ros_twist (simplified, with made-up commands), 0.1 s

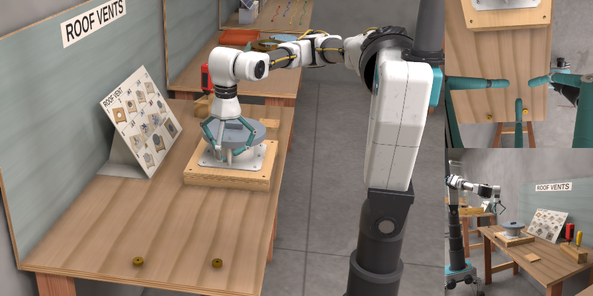R 418 -234 176, 0 0 -100, -86 51 0, 41, tips 0 -27 167, 23 13 167, -24 13 167. Base. Camera 134 1033 850, 20 -88 -43, -97 -23 0

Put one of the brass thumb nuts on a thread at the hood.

twist: {linear: {x: -0.020, y: 0.105, z: -0.040}, angular: {x: 0.01, y: 0.00, z: 0.35}}
gripper: {position: 0.042}
thumb: {thumb_x: 0.000, thumb_y: 0.000, thumb_z: 0.000}
index: {index_x: 0.000, index_y: 0.000, index_z: 0.000}
middle: {middle_x: 0.000, middle_y: 0.000, middle_z: 0.000}
cmd_vel: {linear: {x: 0.000, y: 0.000}, angular: {z: 0.00}}
